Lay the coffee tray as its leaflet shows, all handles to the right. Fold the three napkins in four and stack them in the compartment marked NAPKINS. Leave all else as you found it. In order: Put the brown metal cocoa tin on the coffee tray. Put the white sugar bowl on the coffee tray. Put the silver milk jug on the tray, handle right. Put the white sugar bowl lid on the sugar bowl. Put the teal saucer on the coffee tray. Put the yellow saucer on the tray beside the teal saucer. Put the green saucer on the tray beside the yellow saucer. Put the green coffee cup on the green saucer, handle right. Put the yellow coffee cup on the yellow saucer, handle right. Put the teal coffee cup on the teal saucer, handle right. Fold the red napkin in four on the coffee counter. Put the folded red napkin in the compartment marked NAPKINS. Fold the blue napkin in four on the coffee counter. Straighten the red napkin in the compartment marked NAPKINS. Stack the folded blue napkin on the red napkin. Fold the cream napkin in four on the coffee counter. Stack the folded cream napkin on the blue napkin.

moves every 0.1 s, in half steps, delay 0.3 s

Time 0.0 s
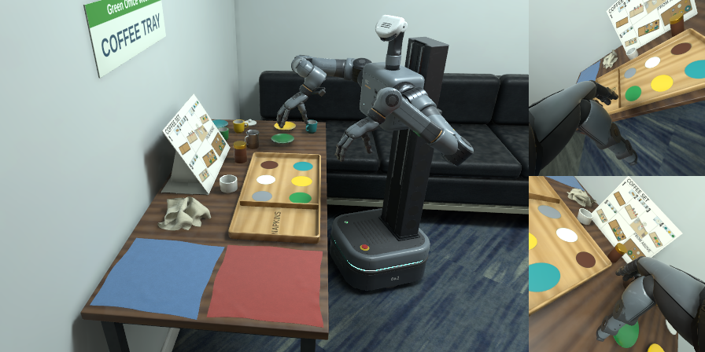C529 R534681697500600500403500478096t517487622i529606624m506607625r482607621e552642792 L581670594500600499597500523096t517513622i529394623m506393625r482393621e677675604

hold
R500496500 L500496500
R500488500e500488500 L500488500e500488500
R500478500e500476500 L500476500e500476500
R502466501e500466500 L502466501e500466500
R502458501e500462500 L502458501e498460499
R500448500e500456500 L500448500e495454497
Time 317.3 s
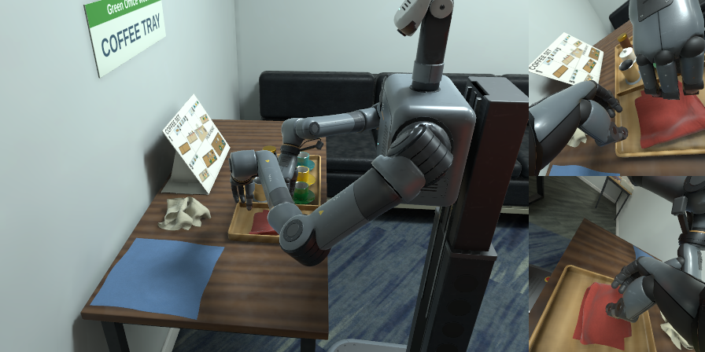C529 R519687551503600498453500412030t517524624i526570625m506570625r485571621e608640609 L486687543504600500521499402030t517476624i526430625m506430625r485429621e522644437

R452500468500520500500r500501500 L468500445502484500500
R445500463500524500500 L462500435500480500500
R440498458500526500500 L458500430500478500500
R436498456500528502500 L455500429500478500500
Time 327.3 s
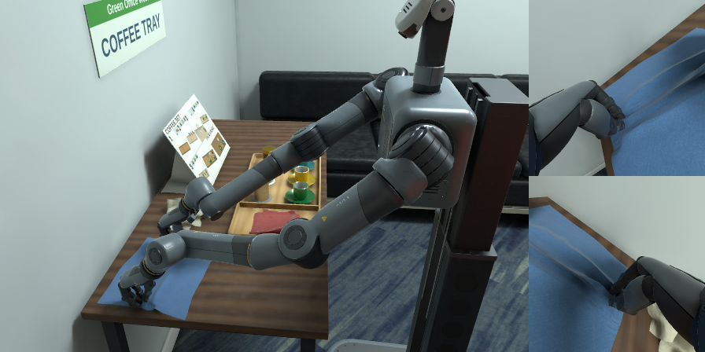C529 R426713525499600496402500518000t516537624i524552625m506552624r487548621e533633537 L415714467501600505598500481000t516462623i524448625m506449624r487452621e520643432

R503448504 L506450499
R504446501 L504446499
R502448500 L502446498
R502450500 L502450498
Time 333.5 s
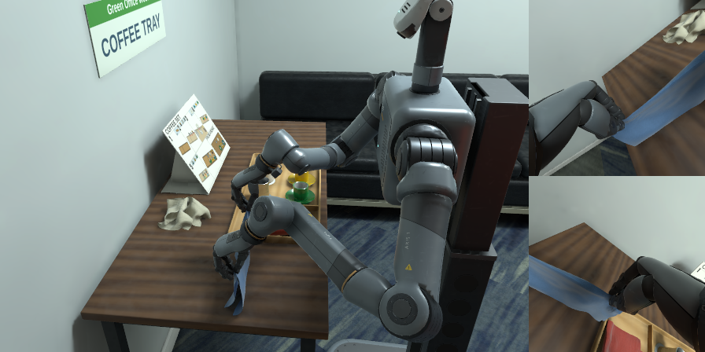C529 R486674517500600496401500513000t517538624i524551625m506551625r487548621e568660578 L480683459501600504599500486000t516462623i524449625m506449624r487452621e564647387

R512508498 L520504497
R508510499 L517504495
R506514497 L513504494
R503516495 L511504492
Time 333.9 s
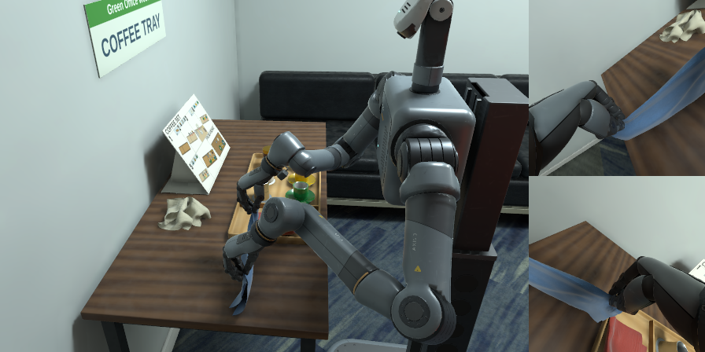C529 R490676517500600496401500514000t517538624i524551625m506551625r487548621e571661579 L485683458501600504599500486000t516462623i524448625m506449624r487452621e569646385

R503516493 L510502490
R503518493 L510502490
R503520495 L511504492
R503522495 L513506492
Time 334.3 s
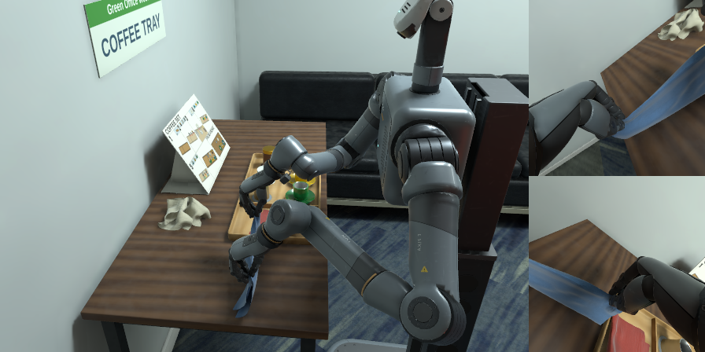C529 R491679516500600496401500514000t517538624i524551625m506551625r487548621e573661579 L489684457501600504599500486000t516462623i524448625m506449624r487452621e572646384

R510522496e507500507 L515508493
R514524498 L519514495
R518526499 L524520496
R524528498 L526524496
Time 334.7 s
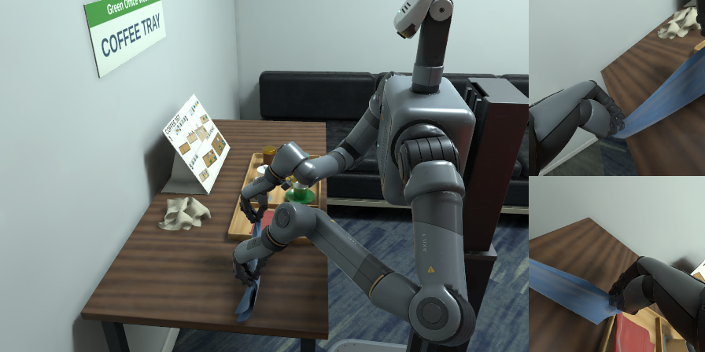C529 R492683515500600496401500514000t517538624i524551625m506551625r487548621e574662578 L491685455501600504599500486000t516462623i524448625m506449624r487452621e576644383

R530528497 L526526496
R532528497 L527530493
R532528497 L527532493
R530528497 L526530496
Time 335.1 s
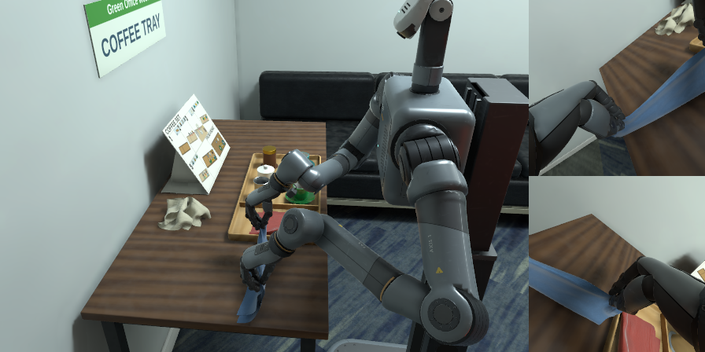C529 R496689514500600496401500513000t517538624i524551625m506551625r487548621e578663580 L496689454501600504599500486000t516462623i524448625m506449624r487452621e581644382

R526526498 L522528496
R522520498 L518524497
R518514499 L514518498e512496498
R510510500 L508512499e508496497
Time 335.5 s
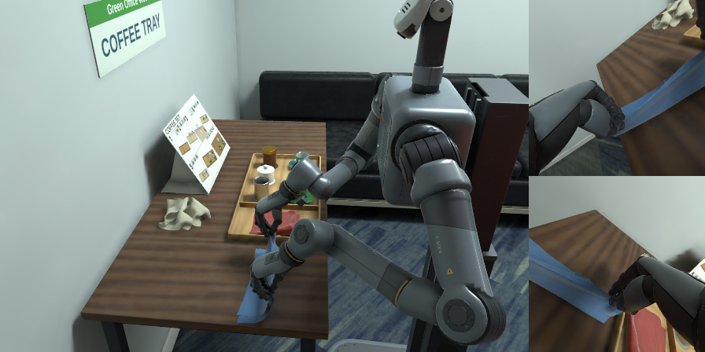C529 R503695513500600496401500513000t517538624i524551625m506551625r487548621e584664581 L502695453501600504599500486000t516462623i524448625m506449624r487452621e588644382

R504506501 Le504498499
hold
hold
hold
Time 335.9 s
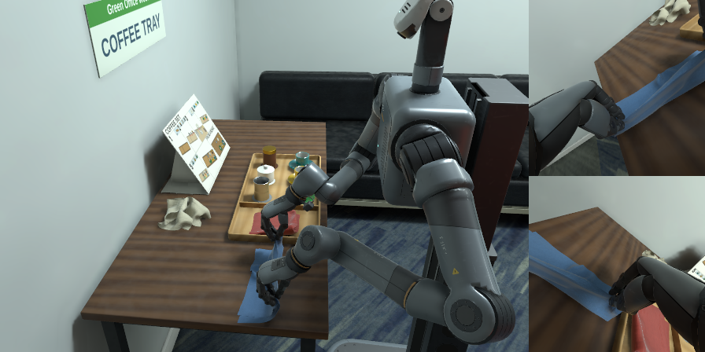C529 R507698512500600496401500513000t517538624i524551625m506551625r487548621e587665581 L505699453501600504599500486000t516462623i524448625m506449624r487452621e591643382

R502502500 L502502498
R506504499 L504504497
R510508498 L508508499
R514512500 L510512498
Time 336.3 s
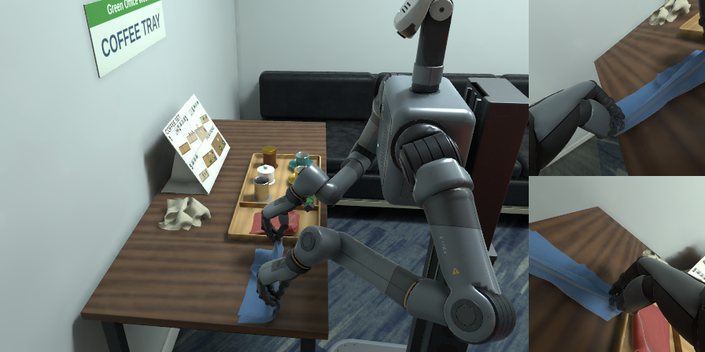C529 R507698513500600496401500513000t517538624i524551625m506551625r487548621e588664581 L505699453501600504599500486000t516462623i524448625m506449624r487452621e591643382

R518516499 L512514498500498502500
R520518499 L514516500
R522520498 L516518499
R524520496 L518518499
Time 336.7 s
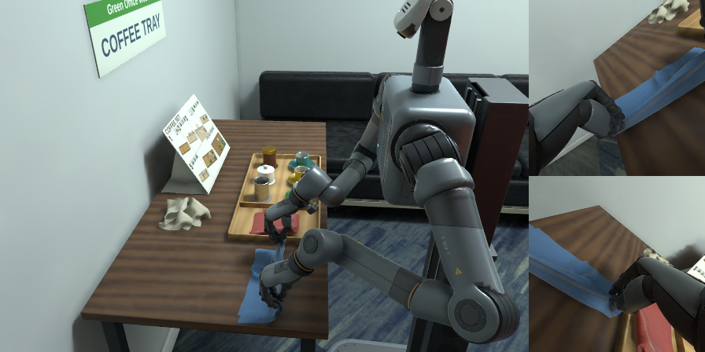C529 R510700512500600496401500513000t517538624i524551625m506551625r487548621e589665582 L507701453501600504599500486000t516462623i524448625m506449624r487452621e593643383

R526520496 L518520497
R526520496e514498508 L518520497
R524520496 L518518499
R520518499 L516516499
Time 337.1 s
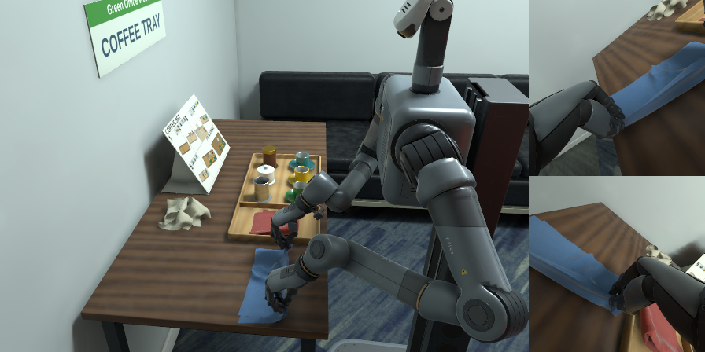C529 R515705511500600496401500513000t517538624i524551625m506551625r487548621e593665582 L511705452500600504599500487000t516462623i524448625m506449624r487452621e597643384

R520516497 L512514498502500500500
R516512497 L510512498
R512510498 L508508499
R508506499 L506506499
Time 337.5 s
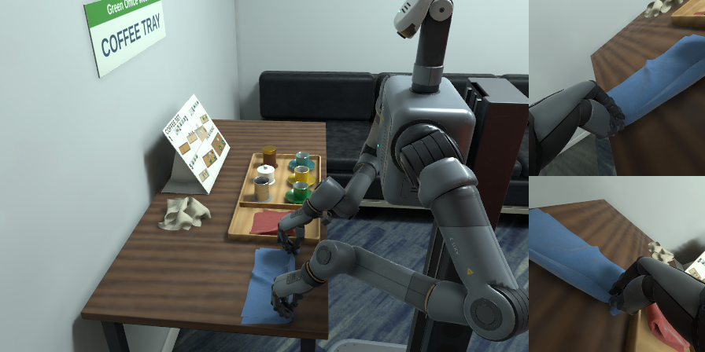C529 R520709511500600496401500513000t517538624i524551625m506551625r487548621e597665583 L514709452500600504599500486000t516462623i524448625m506449624r487452621e601643384

L502504500
R500502500
hold
hold
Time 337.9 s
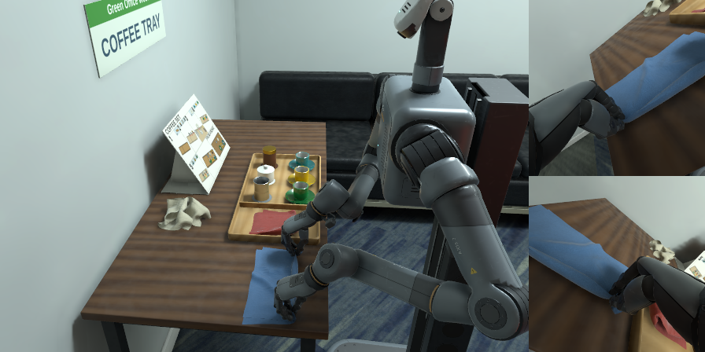C529 R522711510500600496401500513000t517538624i524551625m506551625r487548621e599665583 L516711452500600505599500486000t516462623i524448625m506449624r487452621e602643385

hold
Rt501511497 Lt502490497m500501499
Rt501505498i500499499m500503499r500505500 Lt501495499i500501499m500497500r500495501
Rt500494499i501510500m500512500r499511500 Lt501507500i501490500m500488500r499489501
Rt500486500i502517500m500514500r498520500 Lt501514500i501484500m500487500r498477502
Rt500484501m500514501r499514500 Lt500516501i502483500m500486501r499484500
R500500500t500490501i501511500m500509501r499509500 Li501489500m500491501r499490499
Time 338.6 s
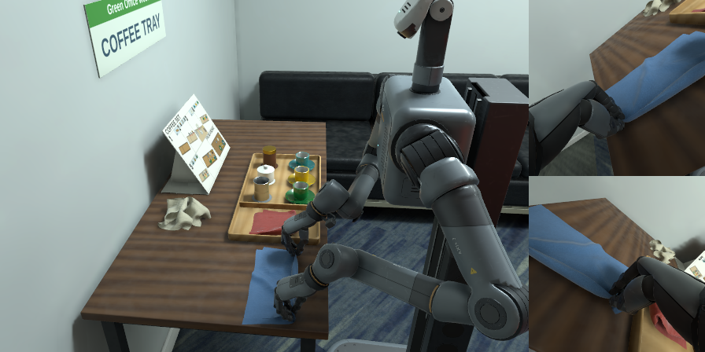C529 R522711510500600496401500513000t517538624i524552625m506552624r487549621e599665583 L516711452500600505599500486000t516461623i524448625m506448624r487451621e602643385

Ri500504500m500505500r500505500 Lt500504500r500496498
Li500499500m500498500r500498499
hold
hold
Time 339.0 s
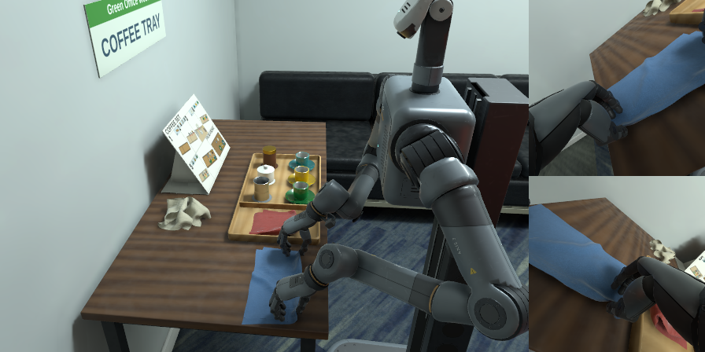C529 R522711510500600496401500513028t517524624i525569625m506568625r486567621e599665583 L516711452500600505599500486028t517476624i526431625m506432625r486432622e602643385

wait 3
L504500499
R502498500 L506498499
R504496499 L508498501
R504498499 L508498501
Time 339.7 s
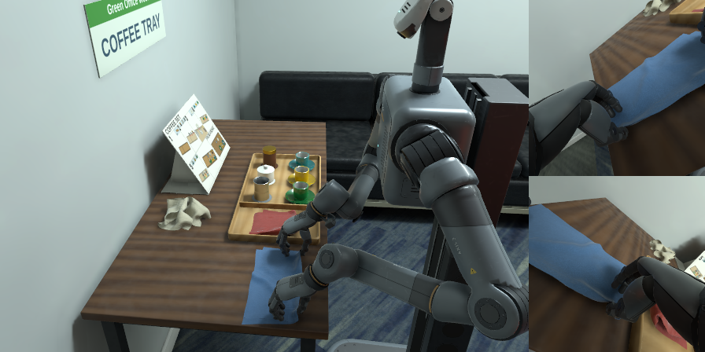C529 R522711510500600496401500513030t516523624i526570625m506570624r485570621e599665583 L516711452500600505599500486030t517476623i526430625m506430625r485430621e602643385

R504498499 L508498499
L506498499
R502498500 L504500499
hold
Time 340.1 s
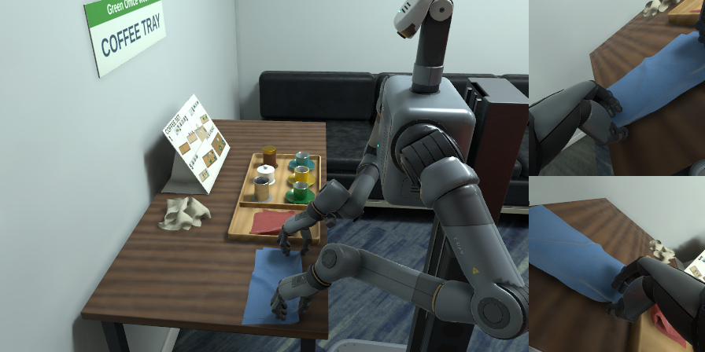C529 R523711510500600496401500513030t516523624i526570625m506570624r485570621e599665583 L517711452500600505599500486030t517476623i526430625m506430625r485430621e604642385

hold
hold
R502488500 L500486500
R504474499500500502500 L502472500e496488489
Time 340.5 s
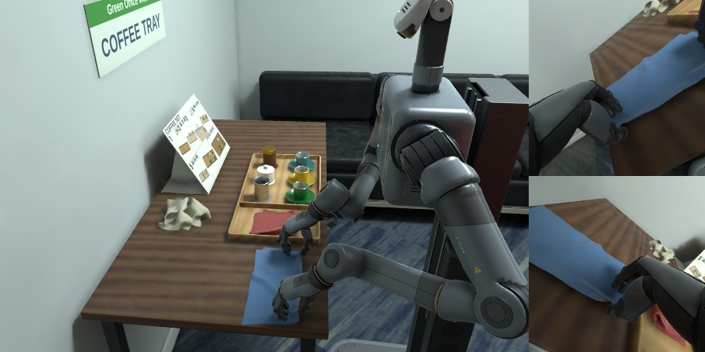C529 R523710510500600496401500513030t516523624i526570625m506570624r485570621e599665583 L518711452500600505599500486030t517476623i526430625m506430625r485430621e605641385

R504462499 L502462500e494484487
R506456497500498500500 L498456500e489484486
R503460493498488500500 L492460503498510500500
R501470492500476500500 L485468505498524500500
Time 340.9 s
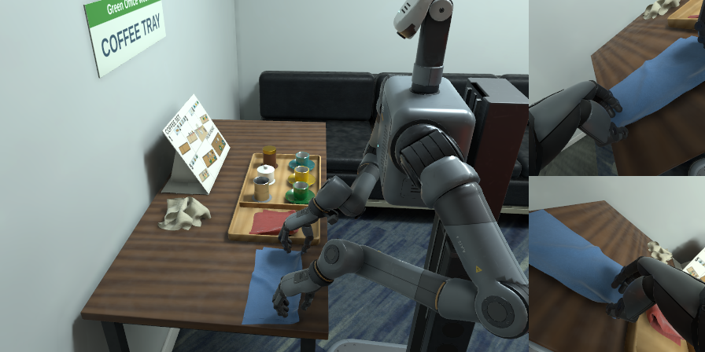C529 R524707510499600496401500513030t517523624i526570625m506570624r485570621e599665583 L518707451500600505599500486030t517476623i526430625m506430625r485430621e604640384

R498476490500470500500 L479476506500532500500
R496482489500466500500e475480529 L474480504500534498500
R496482489500466500500 L472482505500534500500
R498484488500468500500 L475484506502532500500
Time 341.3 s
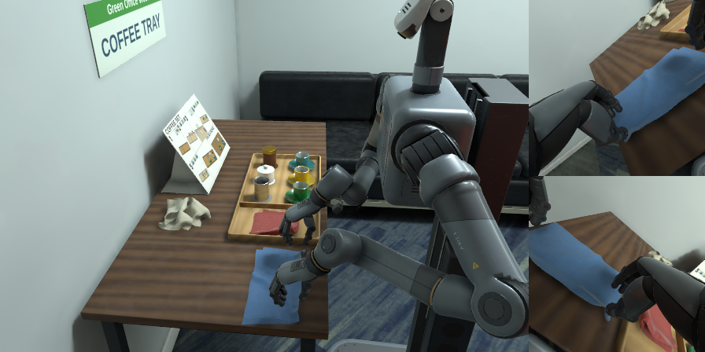C529 R524698508499600496400499501030t517523624i526570625m506570624r485570621e598664585 L516698452501600504597500475030t517476623i526430625m506430625r485430621e599635379

R498488490500474500500 L479486506500526500500
R499490492500482500500 L484490503500518500500
R499494496500490500500 L492496501500510500500
L498498500
